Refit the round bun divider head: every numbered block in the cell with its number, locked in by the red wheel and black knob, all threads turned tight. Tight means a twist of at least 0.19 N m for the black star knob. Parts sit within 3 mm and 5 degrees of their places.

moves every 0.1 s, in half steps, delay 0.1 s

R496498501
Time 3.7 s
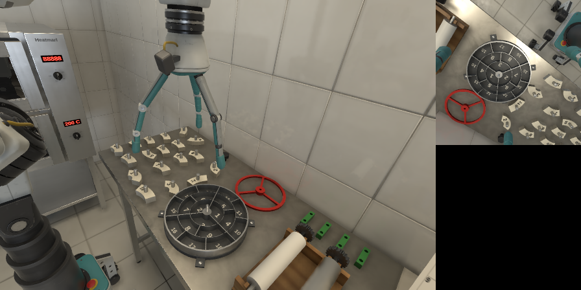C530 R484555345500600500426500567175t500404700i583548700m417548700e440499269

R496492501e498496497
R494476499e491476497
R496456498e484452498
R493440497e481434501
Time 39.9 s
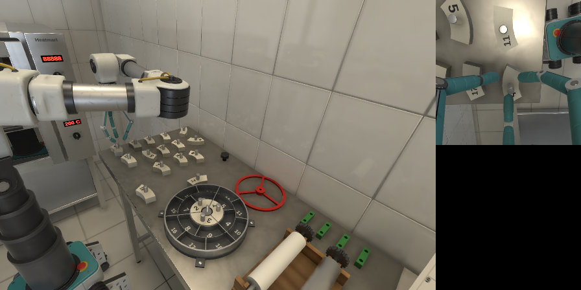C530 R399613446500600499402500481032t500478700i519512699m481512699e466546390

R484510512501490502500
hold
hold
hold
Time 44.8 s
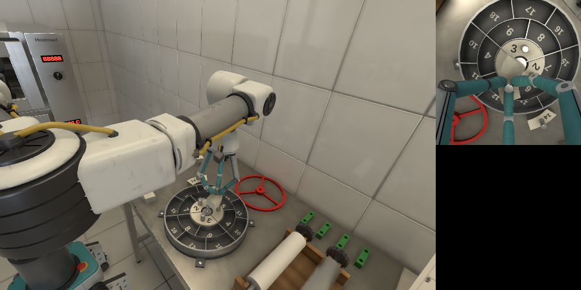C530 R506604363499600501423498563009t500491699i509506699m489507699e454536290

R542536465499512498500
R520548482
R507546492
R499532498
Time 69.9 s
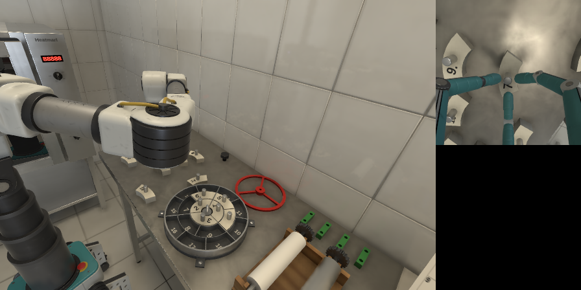C530 R450620420500600500417500444022t500482699i514508700m484509699e474544335

R496524500t500504500i495497500m504498500
R497514499t500504500i495497500m504498500
Rt500504500i495497499m504498500
Rt500499500i499500499m504498500
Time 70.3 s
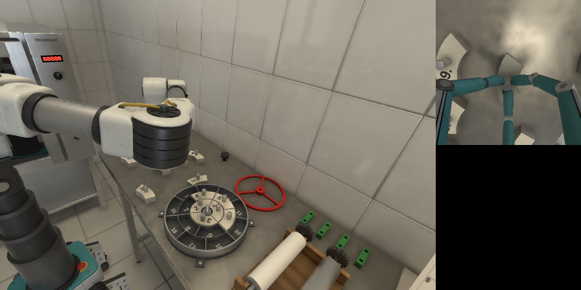C530 R450624420500600500417500444012t500486699i509505700m489506699e474545335

Rt500501499i497498498m502499499
Rt500506498i491495497m507496497
R498498501t500509497i489493496m509495496
Rt500508498
Rm509495497
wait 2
R497482499
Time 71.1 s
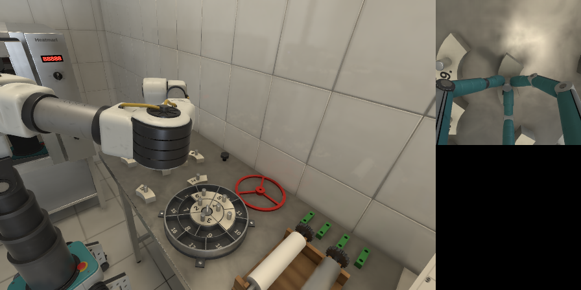C530 R450624420500600500417500444009t500487699i508505699m491506699e474545335

R497462499
R498428497500496500500
R503404489500490500500
R515400469500470500500i490493496m509494496
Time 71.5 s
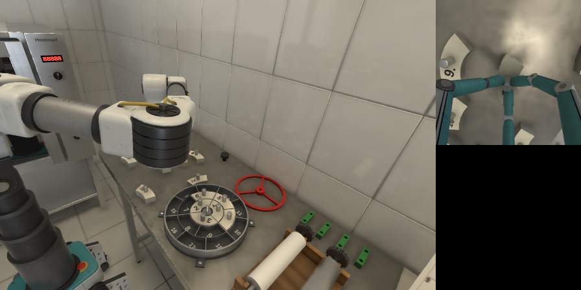C530 R450620420500600500417500444009t500487699i508505699m491506699e474544335

R528412448500448500500t500509497i489492495m511493495
R544442420499422498500t500510497i488491495m512492495
R557468401499402498500t500511496i487491494m513492494
R563486388498390501500
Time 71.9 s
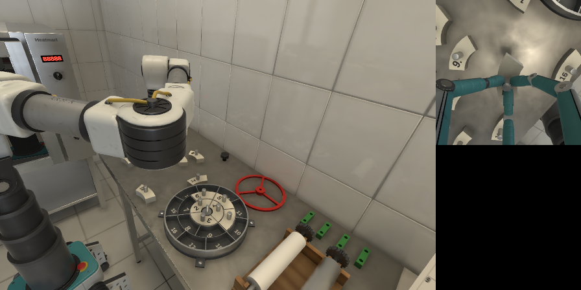C530 R455606413500600501433501426009t500487699i508504699m491505699e472540326

R568494384498382501500i487491495
R568496381500380500500m512492495
R568496384499380498500
R568496384499382498500
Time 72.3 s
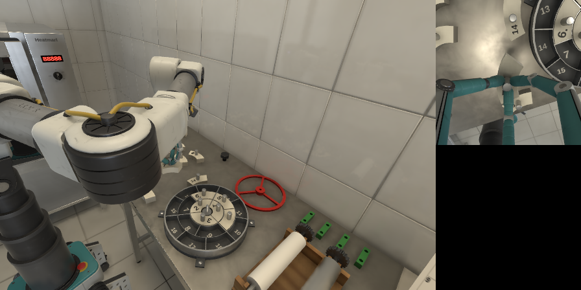C530 R466604395499600500490500401009t500488699i508504700m491506699e464538306

R565498387499384498500
R558502399499396498500e441492421
R548508413500412500500e451498438
R531526441500440500500
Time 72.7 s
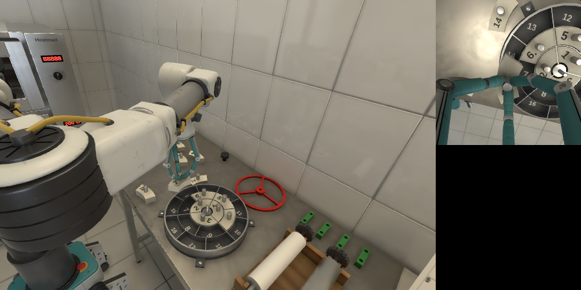C530 R477604376500600500551500414009t500488699i508504700m491506699e454536291

R518542467500464500500
R506548485
R500542496499492498500
R497524499
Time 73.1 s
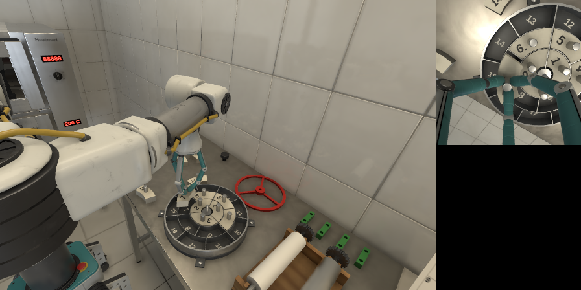C530 R481610369499600500572501431009t500488699i508504700m491506699e450536286

hold
R496502500
hold
hold
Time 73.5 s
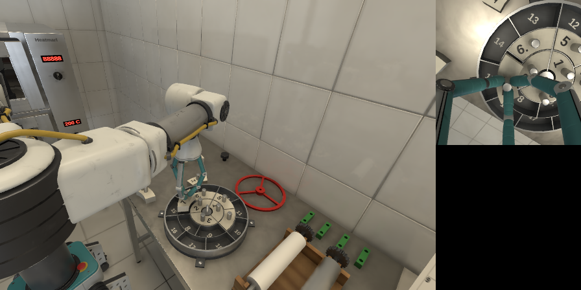C530 R481614369500600500573500432009t500488699i508504700m491506699e450536285

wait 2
R497498499501502497500
R497500499502502495500m512491495
R497502499501502493500
R495504498502502495500
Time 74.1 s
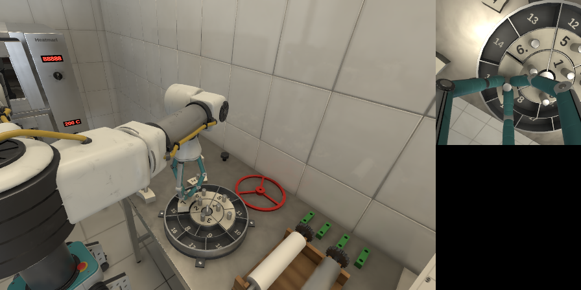C530 R481614369501600500573499432009t500487699i508504700m491505699e450536285

R496506500
R496506500
R497506499
R497506499
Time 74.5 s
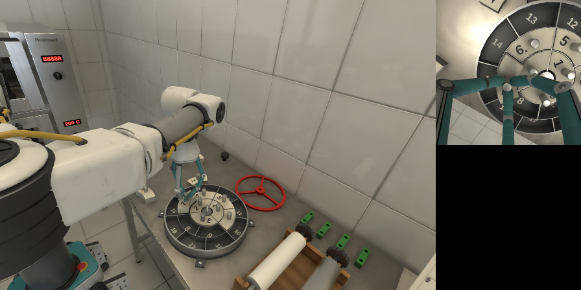C530 R481616369503600501572498431009t500487699i508504700m491505699e449536285

R497504499
R497506499
R497508499
R496510500
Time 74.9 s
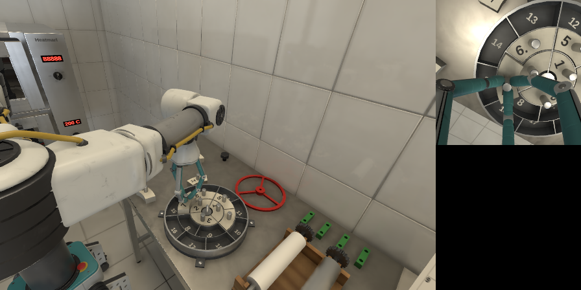C530 R482617368503600501572498431009t500487699i508504700m491505699e449536284

R496512500
R496512500
R497512499
R497512499
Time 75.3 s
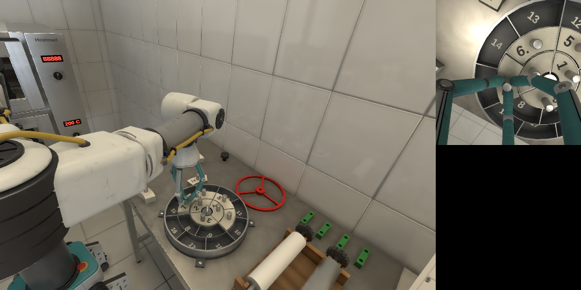C530 R481619368503600501572498431009t500487699i508504700m491505699e449536285

R497510499
Ri488490494
hold
hold
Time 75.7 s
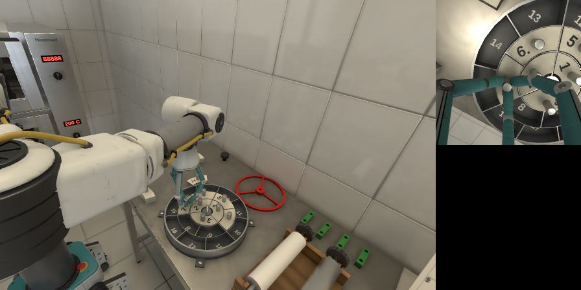C530 R481621368503600501572498431009t500487699i508504700m491505699e449536285

Rt500506498i492494497m507495497
R497496502t500501500i499499500m501499500
R497484502t500499500i501501500m499500500
R497468502t500499500i501501500m499501500
R498450508500506500500t500498500i501501500m498501500
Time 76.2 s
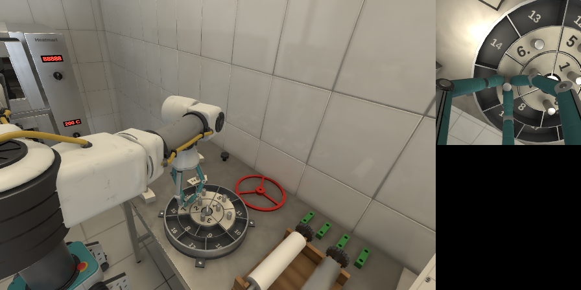C530 R481620369503600501572498431012t500486699i509505700m489506699e449536285

R496440518500514500500t500498500i502501500m498501500
R498452545500534500500t500493500i509505500m494504500
R499470576500554500500t500493500i509505499m493504500
R499486613498580501500t500496500
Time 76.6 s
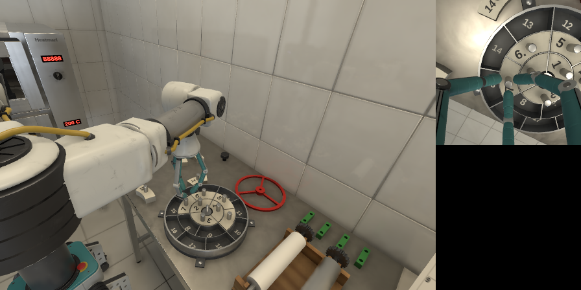C530 R481612373503600501564498423024t500480699i515509700m485509699e451536286

R500494638499600503500t500499500
R500498654501612502500i501501500m499501500
R498498660501618502500e573512645
R499498661503620501500e560512647
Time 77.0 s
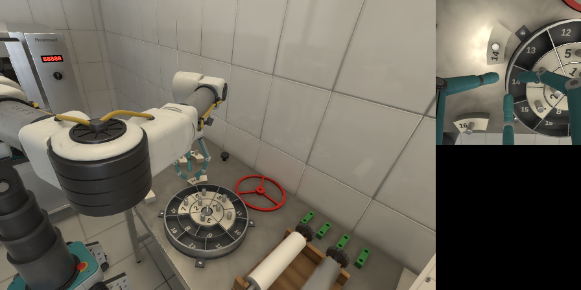C530 R482612394502600499515499401032t500478699i519511699m481511700e464539305

R499496661502620499500e550506649
R499496661502620499500
R498498660502620499500
R499502648503612501500
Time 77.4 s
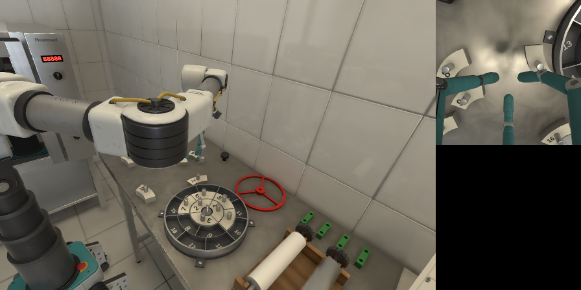C530 R483612421500600498451499413032t500478699i519511699m481511700e473540330

R499510632503600498500
R497518600503578498500
R496522571503554498500
R497516539502530499500
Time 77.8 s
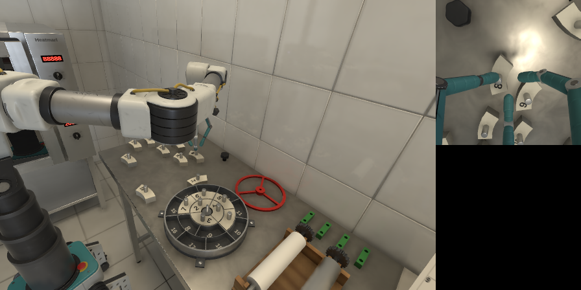C530 R483614441500600499413499450032t500478699i519511699m481511700e475542352

R497508515502514499500
hold
hold
hold
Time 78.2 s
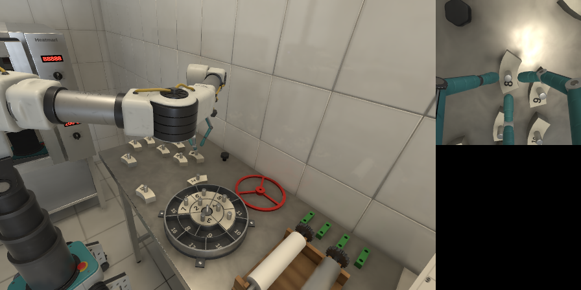C530 R483616445500600500409500459032t500478699i519511699m481511700e475544356

R497508499t500502500i498499500m502498500
R497520499t500504500i496498500m504497500
R497534499t500504500m504497500
R497540499t500504500i496498500m504498500
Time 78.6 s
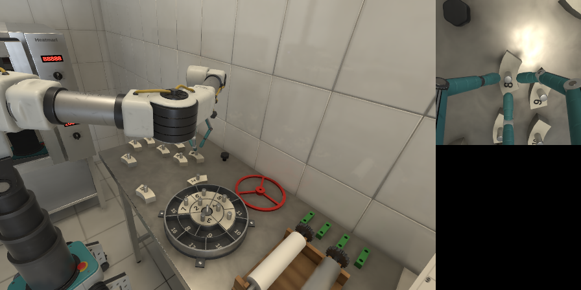C530 R483618445500600500409500459025t500481699i517510699m484509700e475544356

R497536499t500504500i496498500m504498500
R497524499t500504500i497498500m504498500
R497512499t500504500i497498500m504498500
Rt500504500i497498500m504498500
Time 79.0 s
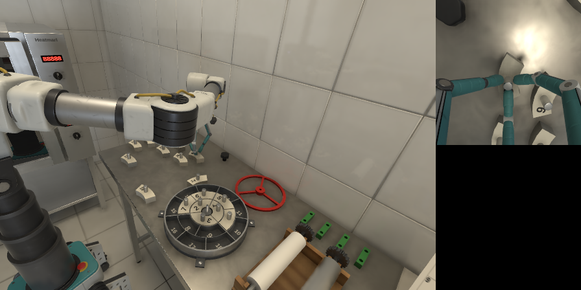C530 R483624445500600500409500459015t500486699i512507699m488507699e475546356

Rt500504500i497498500m504498500
Rt500499500i496498500m500500499
Rt500502499i497498499m504498498
Rt500507497i493496497m509495496
Rt500509497i492495496m511494496
hold
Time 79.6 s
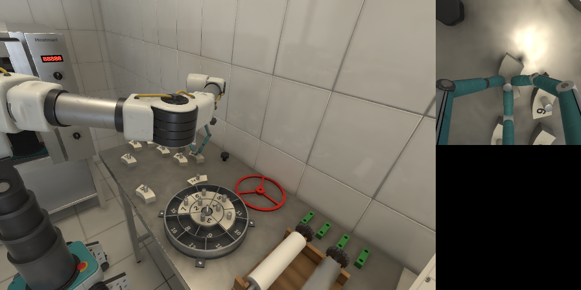C530 R483624445500600500409500459010t500488699i509506699m490506699e475547356

hold
R497480499m509493497
R497458499t500507498i492495497
R497424495500496500500
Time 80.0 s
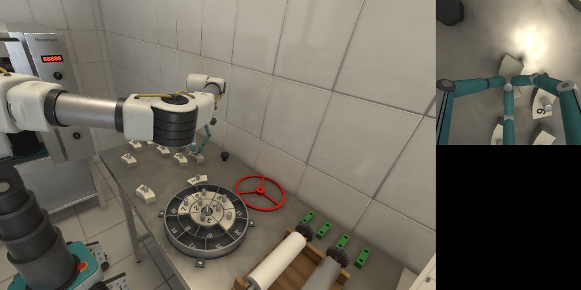C530 R483624444500600500409500459009t500489699i509506699m491506699e475547356

R497398486500486500500
R497396463500464500500t500509497i490494496m511493495
R498414435500440500500t500510497i489493496m512492495
R499446404500414500500t500511496i488493495m513491494
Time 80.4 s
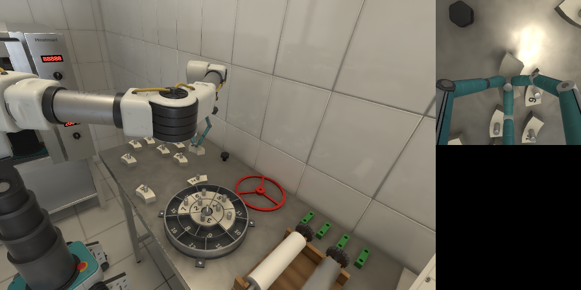C530 R483611443500600500412500452009t500488699i509506699m491505699e475542354

R499472384500394500500e493486389
R499488372497384499500e486490377
R499494368498378501500t500510497i488492495e477494370
R499496368500376500500e470494370
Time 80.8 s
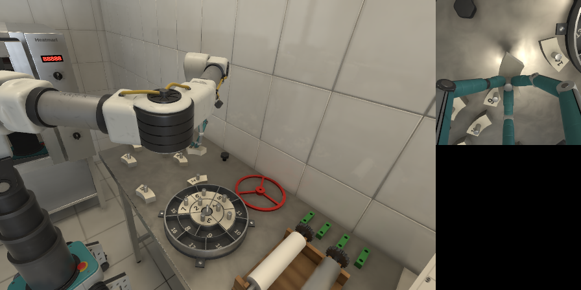C530 R483604426500600500449500414009t500489699i509506699m491505699e474539337

R499498365500376500500
R498498366500376500500
R499496368498376501500
R499496368498376501500
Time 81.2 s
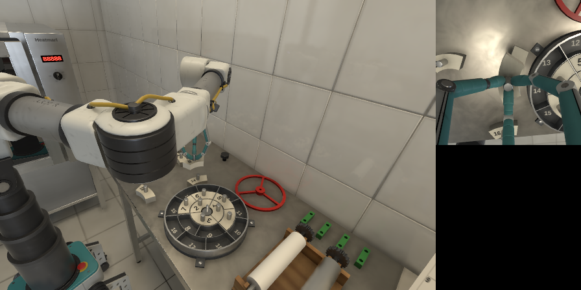C530 R484604404500600501515501401009t500489699i509505699m491505699e469538316

R499496368497376499500
R499496368500376500500
R499496368500376500500
R499498368500376500500
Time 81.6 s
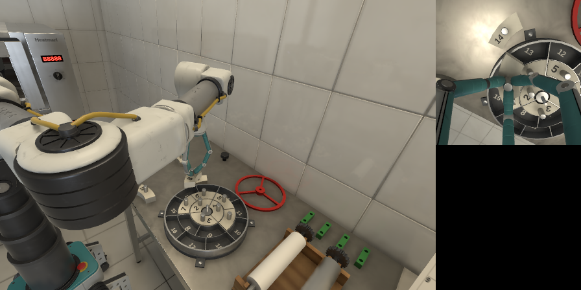C530 R484604382500600500575500434009t500489699i509505699m491505699e459537297

R498498370498378501500
R498500382497388499500e419492417
R499506400497404499500e430498434
R499524429498432501500
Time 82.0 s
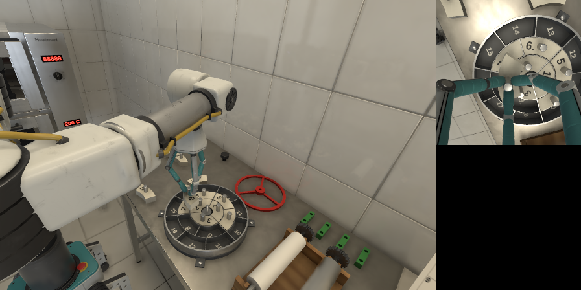C530 R484604361500600500600500495009t500489699i509505699m491505699e445535281

R499542457498458501500
R498550480
R498544492
R496526498
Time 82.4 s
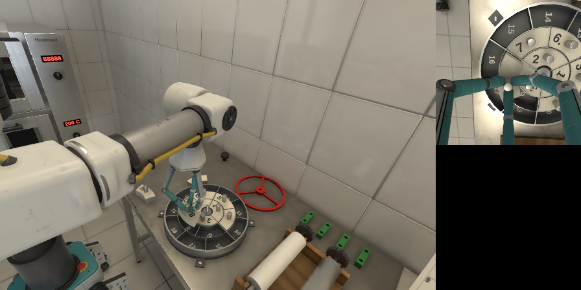C530 R484610352499600500597501525009t500489699i509505699m491505699e439535275

hold
hold
R497498502502500499500m512490495
hold
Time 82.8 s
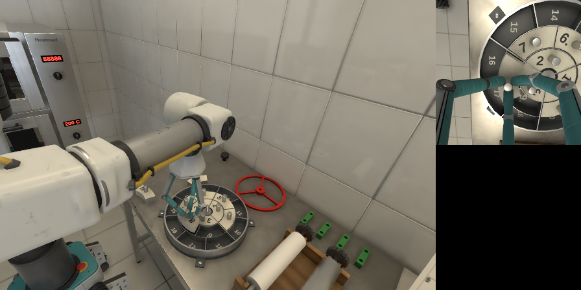C530 R484614351500600499597501526009t500489699i509505699m491505699e439535275

hold
hold
hold
R497500499499500498500
R497504499
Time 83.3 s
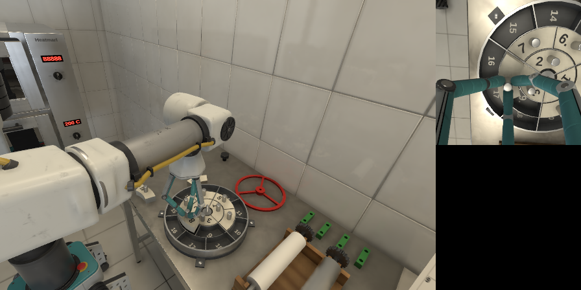C530 R484614351500600500597500526009t500488699i509505699m491505699e439535275

R497506499
R498506501
R498506501
R498506501
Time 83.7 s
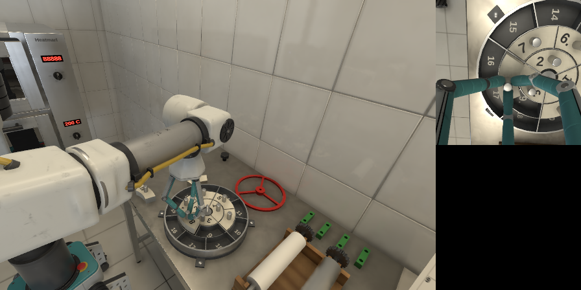C530 R485615351500600499597500526009t500488699i509505699m491505699e439535275

R497506499
R496506500
R496508500
R496510500
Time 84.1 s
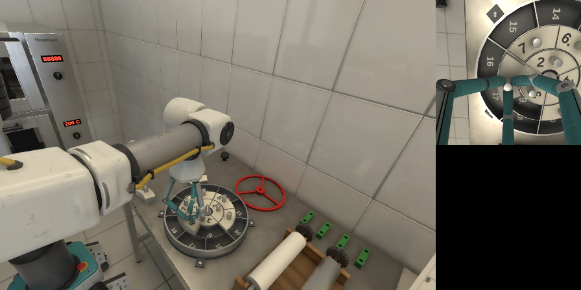C530 R485617351500600499597500526009t500488699i509505699m491505699e439535275

R497512499
R498512501
R498512501
R498512501
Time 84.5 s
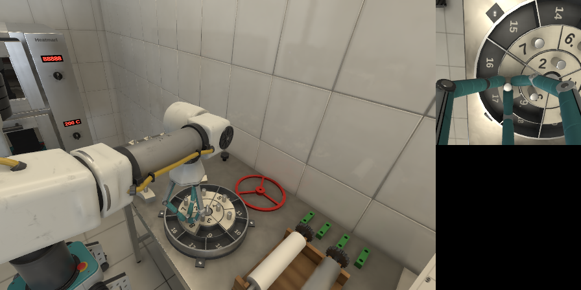C530 R485619351500600499597500526009t500488699i509505699m491505699e439535275

R497510499
hold
hold
hold
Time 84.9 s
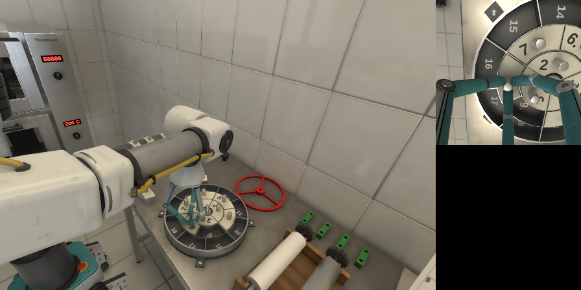C530 R485621351500600499597500526009t500488699i509505699m491505699e440535276

Rt500506498i493495497m508494497
R497494502t500501500i499499500m501499500
R497482502t500499500i501500500m499500500
R497468502t500499500i501501500m499501500
R497450506t500498500i502501500m499501500e500508500
R494442517t500498500m498501500
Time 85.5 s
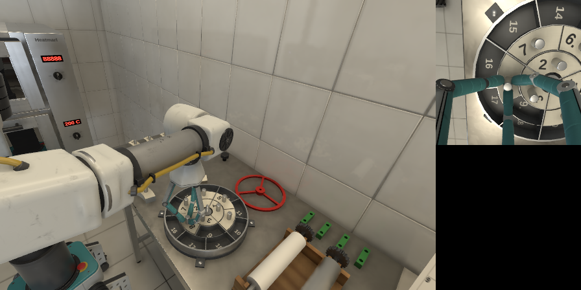C530 R485619351500600499597500526013t500487699i511506699m489506700e439535276

R488454544t500493500i506504500m493504500
R483472572t500493500i507504500m492505500
R477488605
R471494631t500498500i503502500
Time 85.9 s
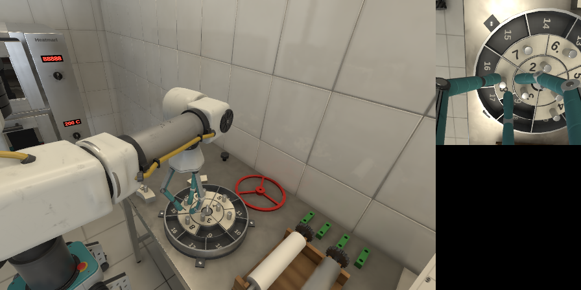C530 R483612357501600500597499526026t500480699i516510699m483510700e442536278

R468496647
R466496655
R465498658
R465498658
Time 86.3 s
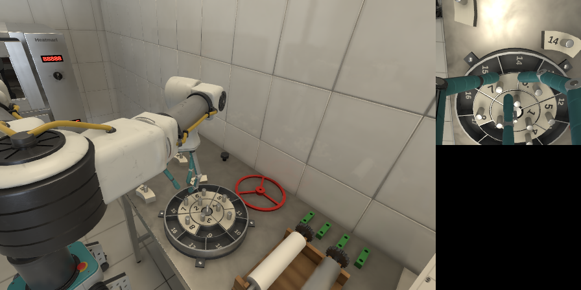C530 R479612379500600499597500526032t500478699i519511699m480511700e457537294

R464498656
R464496656503498501500
R464496656
R465498653
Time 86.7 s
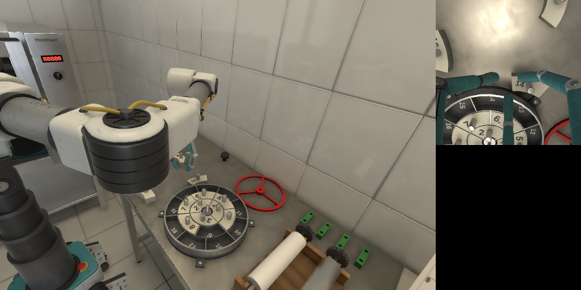C530 R474612405500600499596500526032t500478699i519511699m480511700e469539317

R466504643502500499500e528508638
R469510628e518506621
R477518598
R483522567
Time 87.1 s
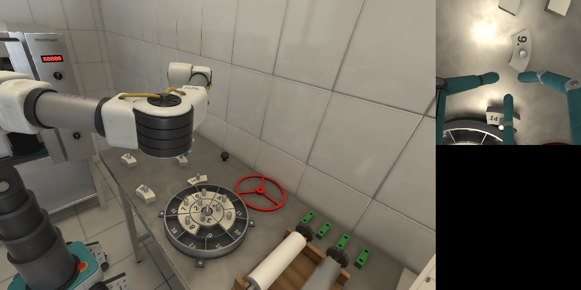C530 R469613429500600499596500527032t500478699i519511699m480511700e475541341

R490516535
hold
hold
hold
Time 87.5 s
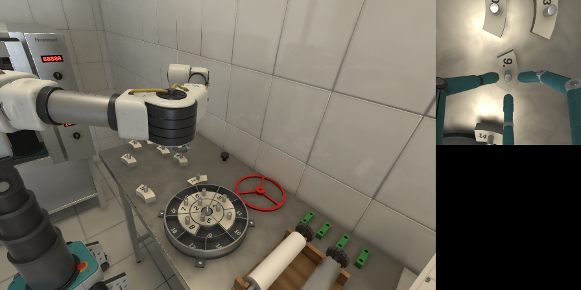C530 R467616437500600500596500527032t500478699i519511699m480511700e475542349

hold
R496510500t500505500i496497500m505497499
R496522500
R496534500t500505500i496498500m505497500
R497540499t500505500i496498500m504498500
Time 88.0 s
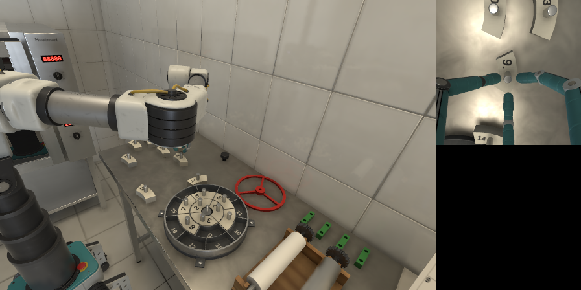C530 R467617437500600500596500527024t500482699i516509699m484509699e475543349

R497534499t500505500i496498500m504498500
R497526499t500505500i496498500m504498500
Rt500505500i496498500m504498500
Rt500499500i496498500m504497500
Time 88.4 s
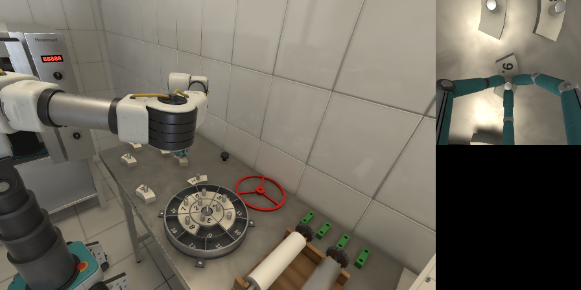C530 R467623437500600500596500527013t500488699i511507699m489507699e475545349

Rt500502499i498499499m502498499
Rt500507498i494496497m507496497
Rt500511496i489493495m512493495
Rt500512496i487492495m514492494
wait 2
R497482499
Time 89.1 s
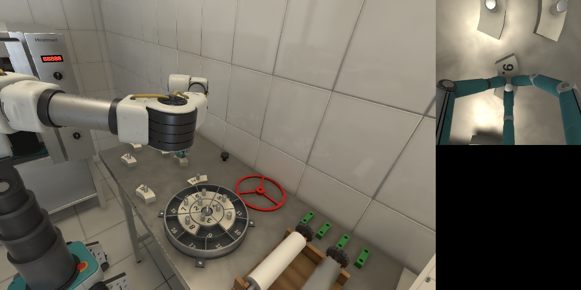C530 R467624437500600500596500527009t500490699i510506699m491506699e475545349

R497462499
R500426496500504500500
R502402487500508500500
R511398462500524500500
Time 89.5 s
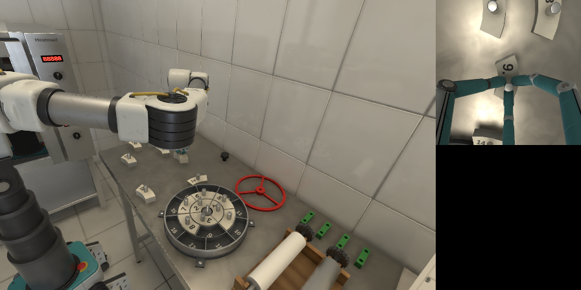C530 R468618437500600500597500526009t500490699i510505699m491506699e475544349

R521412435500542500500
R534442398500566500500i486495494m513491494
R543468372500582500500
R549486355500594500500t500508497i484496494
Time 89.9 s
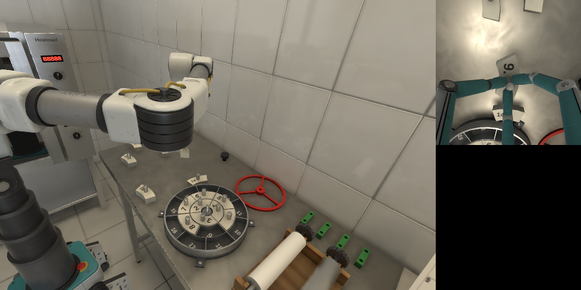C530 R472605426500600501600500501008t500492698i511504699m489505699e475539340

R551494347498600501500
R552496344498602501500m516494494
R552498344498602501500
R552498344500602500500t500507498m517496494
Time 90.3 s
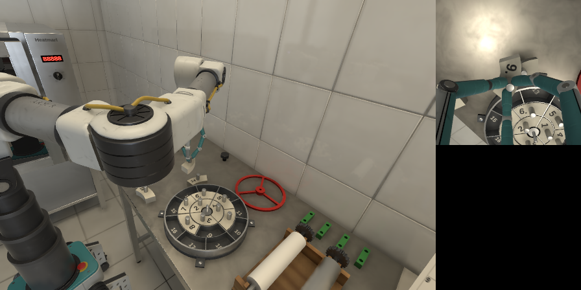C530 R481604401500600500585500448008t500492698i510506699m489504699e469538316

R552496344500602500500
R554496343500602500500
R555496345497602499500e426494397
R553496346497602499500t500506498m518497494e428498410
